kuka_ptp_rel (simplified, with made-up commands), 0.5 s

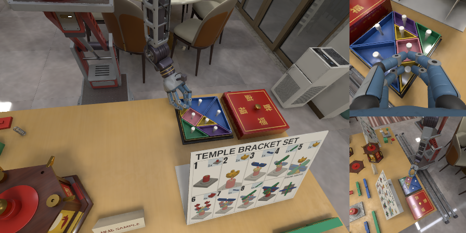R joints -52 71 107 16 -45 90, 557 473 62, 58 43 -69, 60 -80 0, 0, tips 18 -8 146, 18 6 146, -18 14 146, -18 -14 146. Torso joints 612. Base. Camera 955 274 623, -51 21 -83, 21 97 11

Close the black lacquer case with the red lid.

PTP_REL {A1 0.00, A2 -0.39, A3 0.32, A4 0.02, A5 0.07, A6 -0.03}
GRIP(25.4)
SET_thumb({thumb_x 0.0, thumb_y -11.4, thumb_z 1.3})
SET_index({index_x 0.0, index_y 14.0, index_z 1.3})
SET_middle({middle_x 0.0, middle_y 7.4, middle_z 1.8})
SET_ring({ring_x 0.0, ring_y -7.8, ring_z 1.9})
